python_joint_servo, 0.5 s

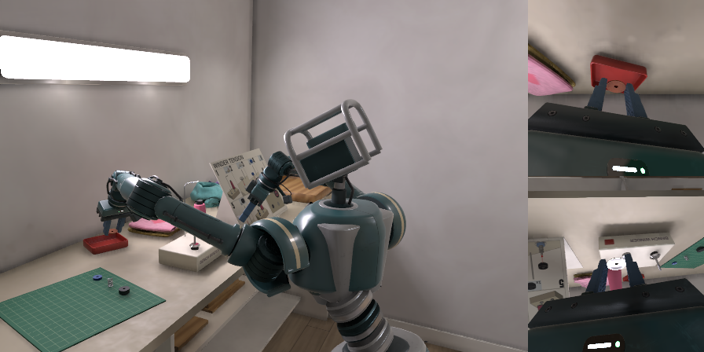R joints 106 19 -72 118 -94 89 -117, 366 44 134, 41 33 -85, -62 78 0, 31. L joints -54 138 46 69 111 -56 19, 650 362 75, 49 0 -87, -1 100 0, 32. Torso joints 223. Base. Camera -648 864 553, 73 -65 -21, -66 -75 3
right.servo_j([1.856, 0.327, -1.254, 2.058, -1.632, 1.546, -2.036])
right.gripper.move(0.031)
left.servo_j([-0.951, 2.415, 0.810, 1.199, 1.942, -0.974, 0.336])
left.gripper.move(0.032)
torso.move(0.223)
base.move(0.000, 0.000, 0.000)

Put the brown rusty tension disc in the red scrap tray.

right.gripper.move(0.028)
left.servo_j([-1.123, 2.516, 0.864, 0.946, 2.006, -0.941, 0.210])
left.gripper.move(0.029)
base.move(0.000, 0.000, -0.001)
